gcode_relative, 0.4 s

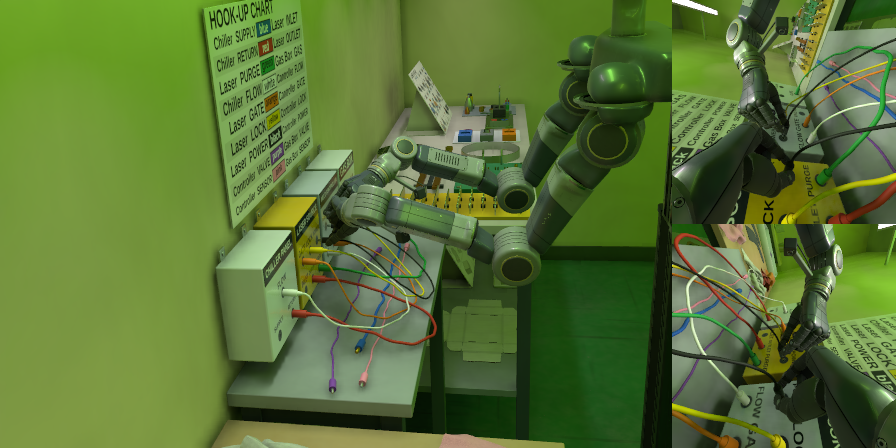R 639 -48 155, 68 19 -71, 1 96 27, 2, tips 14 35 124, 16 58 125, 7 45 62, -10 43 56, -22 42 51. L 638 47 155, 65 -21 -73, 1 96 -27, 2, tips 14 -34 125, 16 -57 126, 7 -45 62, -10 -43 56, -22 -42 51. Base. Camera 266 1499 730, 23 -91 -34, -97 -21 -8

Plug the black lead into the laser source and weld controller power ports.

T1 G91 G1 X5.0 Y0.6 Z-0.4 A0.0 B0.0 C0.0 S0.1
T2 G91 G1 X5.6 Y0.3 Z0.2 A0.0 B0.0 C0.0 S0.0
